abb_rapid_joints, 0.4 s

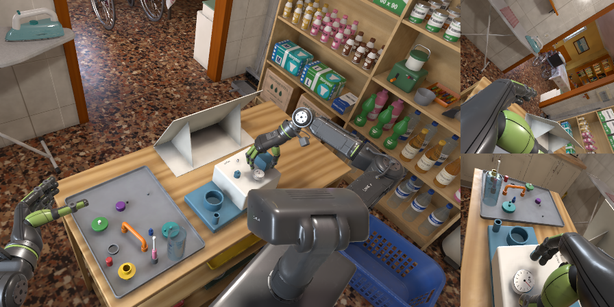R joints 99 101 -96 103 121 -71 -45, 340 -440 198, -10 11 -99, 71 71 0, 54, tips 16 11 124, 25 80 125, 7 80 125, -10 42 58, -22 41 52. L joints 43 58 -16 117 93 -47 92, 482 161 433, 7 -100 0, -97 -7 25, 96, tips 15 12 123, 21 -106 124, 4 -106 125, -13 -107 122, -28 -104 102. Torso joints 475. Base. Camera -7 330 1060, 38 -60 -71, -75 -65 15
T_ROB_R: MoveAbsJ [99.2,100.6,-96.3,102.5,120.6,-71.2,-44.9], vmax, fine, tool0;
T_ROB_R: g_MoveTo 54.2;
T_ROB_R: Set_thumb [15.7,11.0,124.4];
T_ROB_R: Set_index [24.8,80.2,125.4];
T_ROB_R: Set_middle [6.6,80.1,125.4];
T_ROB_R: Set_ring [-10.5,42.1,57.8];
T_ROB_R: Set_little [-22.3,40.9,51.7];
T_ROB_L: MoveAbsJ [42.8,58.0,-15.7,117.2,93.4,-47.0,91.6], vmax, fine, tool0;
T_ROB_L: g_MoveTo 96.0;
T_ROB_L: Set_thumb [15.1,12.0,123.1];
T_ROB_L: Set_index [21.1,-105.6,124.2];
T_ROB_L: Set_middle [4.0,-106.2,125.3];
T_ROB_L: Set_ring [-12.6,-106.9,121.5];
T_ROB_L: Set_little [-28.1,-104.4,102.2];
Set_torso [475.2];
Set_base [0.0,0.0,0.0];

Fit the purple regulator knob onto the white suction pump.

T_ROB_R: MoveAbsJ [100.5,99.9,-92.0,102.0,120.8,-75.9,-41.7], vmax, fine, tool0;
T_ROB_R: g_MoveTo 56.6;
T_ROB_R: Set_thumb [14.7,10.4,124.4];
T_ROB_R: Set_index [24.6,81.9,125.2];
T_ROB_R: Set_middle [6.6,82.9,125.3];
T_ROB_R: Set_ring [-10.4,41.4,64.4];
T_ROB_R: Set_little [-21.3,38.9,57.7];
Set_base [0.0,0.1,0.0];
